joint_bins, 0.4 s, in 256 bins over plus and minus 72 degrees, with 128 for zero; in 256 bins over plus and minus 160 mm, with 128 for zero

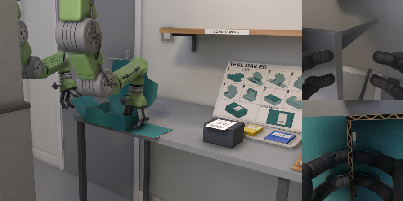R joints -13 -4 21 83 135 128 57, 438 -114 807, -4 0 -100, 0 100 0, 0, tips 17 -7 138, 18 6 132, -18 6 133, -18 -7 133. L joints 25 2 22 73 148 134 17, 452 291 820, -1 -34 -94, 2 94 -34, 49, tips 18 33 132, 18 -32 131, -18 -32 131, -18 33 131. Torso joints 773. Base. Camera -557 -908 1211, 79 57 -22, 58 -81 2

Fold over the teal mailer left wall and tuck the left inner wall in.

128 128 128 128 128 128 128 0 129 132 126 128 128 128 128 128 128 128 128 128 128 128 128 128 128 128 128 99 128 128 128 128 128 128 128 128 128 128 128 128 128 128 128 128
